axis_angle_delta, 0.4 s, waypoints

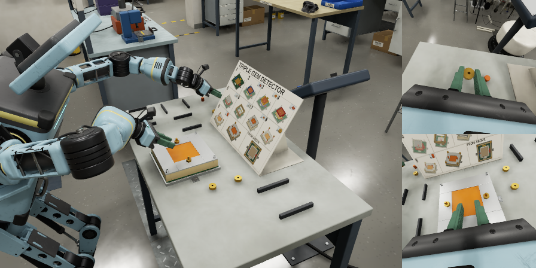R 524 -57 113, 74 21 -64, 28 -96 0, 26. L 779 407 50, 78 15 -60, 19 -98 0, 23. Base. Camera 554 -1004 749, 7 84 -54, 99 -12 -5

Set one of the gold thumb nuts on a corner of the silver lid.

right position: 0.0 0.0 0.0
left position: -0.7 -1.3 5.3; rotation: -0.03 0.02 -1.00 1.8; gripper: 0.1
